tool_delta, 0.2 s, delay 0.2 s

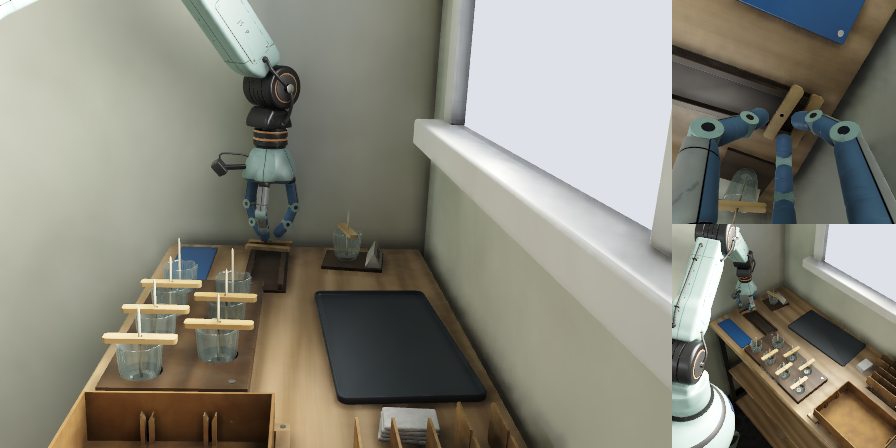R -107 339 1203, -1 100 0, 14 0 99, 25, tips 0 -26 146, 15 9 147, -15 9 147. Base. Camera 390, 1 26 97, 100 -4 0

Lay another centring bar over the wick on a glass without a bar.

R499502521500500499500t500500500i500500500m500500500
